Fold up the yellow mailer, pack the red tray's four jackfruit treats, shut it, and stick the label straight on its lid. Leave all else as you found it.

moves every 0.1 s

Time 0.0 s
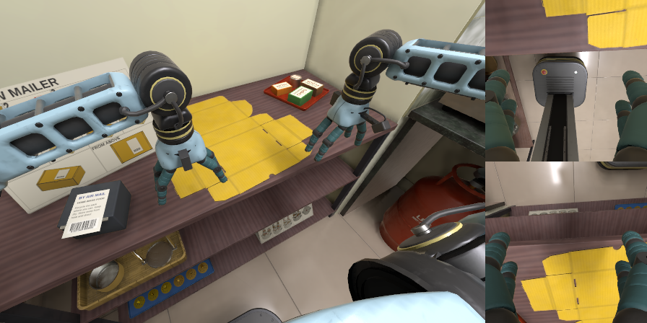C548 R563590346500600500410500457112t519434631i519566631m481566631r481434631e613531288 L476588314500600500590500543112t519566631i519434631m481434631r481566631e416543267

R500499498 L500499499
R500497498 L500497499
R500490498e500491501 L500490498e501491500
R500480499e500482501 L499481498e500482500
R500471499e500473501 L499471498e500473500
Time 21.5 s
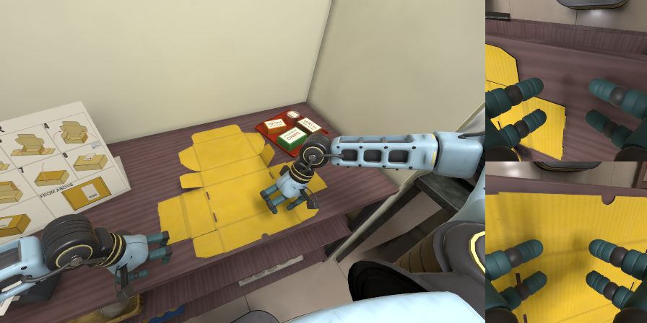C548 R529635326469594485415466460040t519472613i519528612m481528612r481472612e610556300 L450635289531594515415534460040t519528612i519472612m481472612r481528612e383564226

R502501526500501500500 L497499508
R503501540500502500500 L495499514500501500500
R503502547500503500500 L493499518
R503502550501503500500 L492499520500501500500
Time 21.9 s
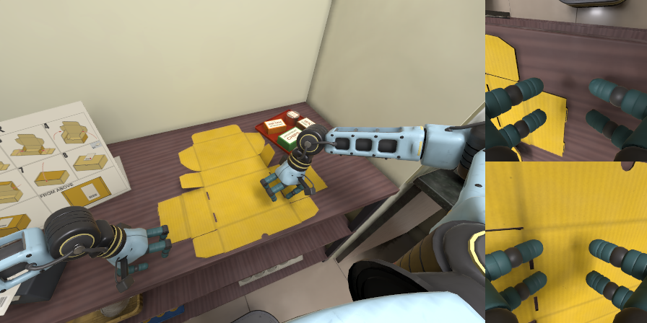C548 R530636338468594485414465462040t519472613i519528612m481528612r481472612e606557304 L449635293531594514415534461040t519528612i519472612m481472612r481528612e384564228

R503501551501504500500e479499521 L492498521500501500500e504496514
R503501552 L492498521
R502501552501504499500 L492497521501501500500
R497502552 L491498521501501500500
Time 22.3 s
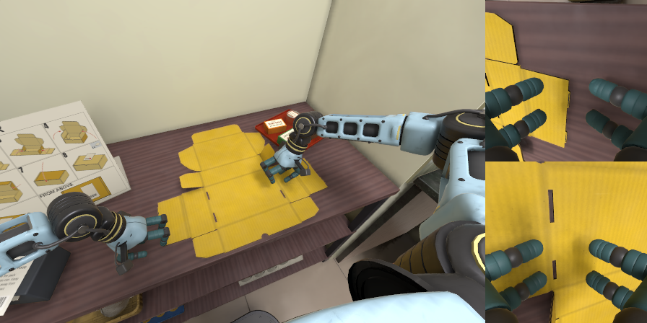C548 R531636353468594486413465464040t519472613i519528612m481528612r481472612e599557311 L447635299531594514414534461040t519528612i519472612m481472612r481528612e385563232

R491502551 L492498521
R485503549 L492498521500501500500
R481503547 L492498521500501500500
R476504537501500500500 L492498521
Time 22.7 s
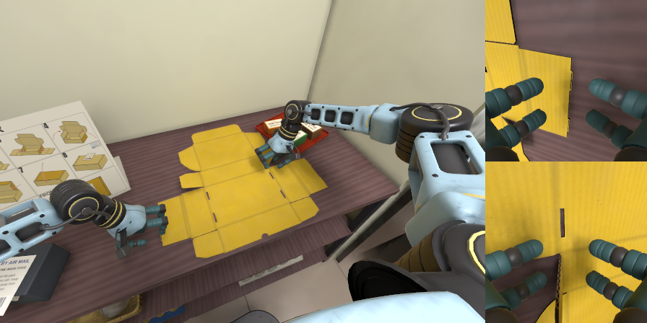C548 R526638371468594487413466466040t519472613i519528612m481528612r481472612e587559318 L444634307532594513414534463040t519528612i519472612m481472612r481528612e387563236

R473504525 L491498521500501500500
R473502510 L492498521501501500500
R475501500 L492498521501501500500
R475500493 L492498520501501500500
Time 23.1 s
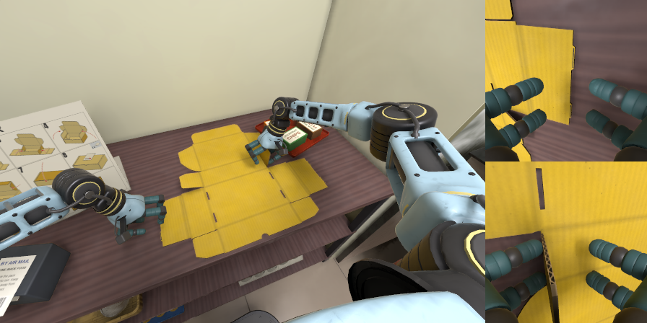C548 R519639375468594487413466465040t519472613i519528612m481528612r481472612e577561322 L442634313532594513413535464040t519528612i519472612m481472612r481528612e389564239

R473499489 L492498520
R470499487r500499501 L492498521500501500500
R468499486 L492498521
R468499486 L492498519501501500500
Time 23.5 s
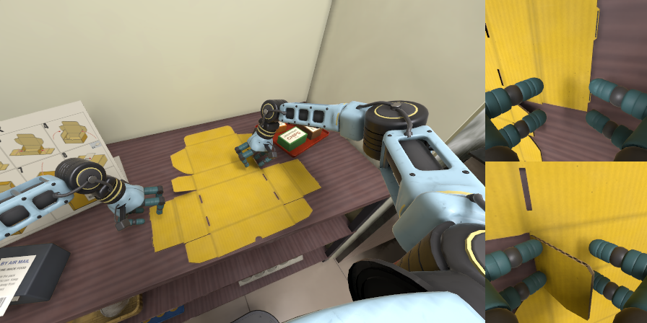C548 R509639372469594487413466465040t519471613i519528612m481528612r481472613e574561323 L439633321532594512413535465040t519528612i519472612m481472612r481528612e392564244

R468499486 L494498515
R469499486 L496499509
R469499487
R472499488t500501499
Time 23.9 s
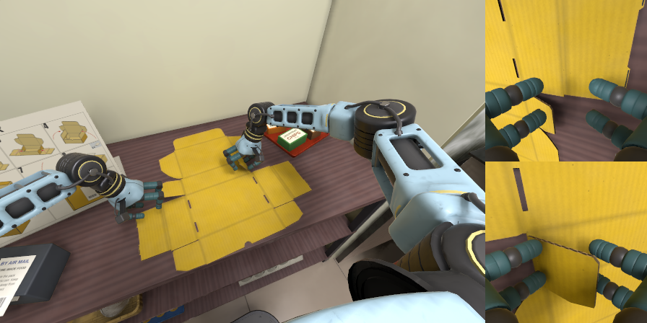C548 R499639368469594487413466465040t519471613i519528612m481528612r481471613e570561324 L437633324532594513413535465040t519528612i519472612m481472612r481528612e393565246

R476499489
R484500492
hold
R495500497
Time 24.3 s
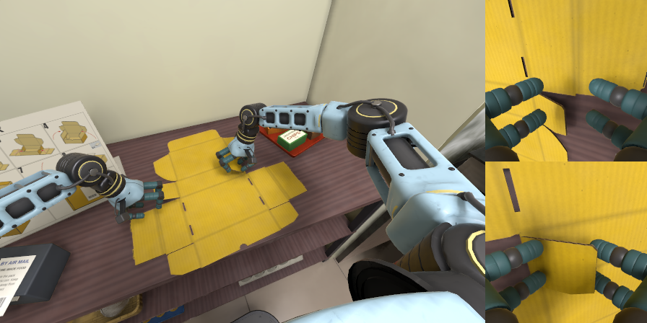C548 R495638366469594487413467465039t519472612i519528612m481529613r481471613e566561325 L437633324532594513413535465040t519528612i519472612m481472612r481528612e393565246

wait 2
Rt500499501
Rm500499500
hold
L499501505
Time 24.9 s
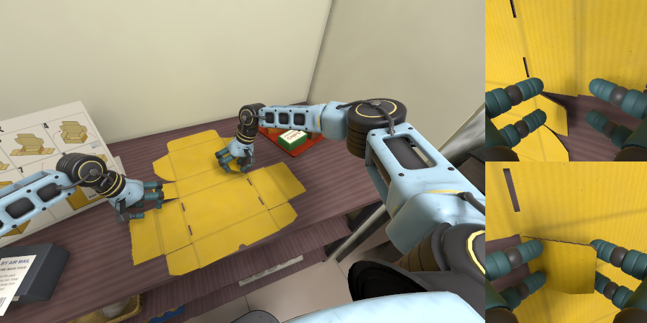C548 R494638366469594487413466465040t519472612i519528612m481528613r481471613e566561325 L437633324532594513413535465040t519528612i519472612m481472612r481528612e393565246

Rm500499499 L497504514499498501500
L496508524499496501500
L495511532500495501500
L495514533500495500500
